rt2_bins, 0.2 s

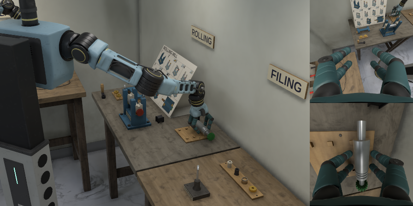R 435 -608 829, 15 -15 -98, 70 -68 21, 39, tips 19 -27 131, 19 28 131, -19 28 131, -19 -28 131. L 462 310 1189, 38 -66 -64, -87 -50 0, 47, tips 19 32 131, 19 -31 131, -19 -31 131, -19 31 131. Base. Camera -1017 -1025 1681, 82 37 -44, 41 -91 0

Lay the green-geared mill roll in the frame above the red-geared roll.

0 128 128 128 128 128 128 185 128 131 128 128 125 128 128 125 128 128 131 128 128 128 128 128 128 128 148 128 128 128 128 128 128 128 128 128 128 128 128 128 128 128
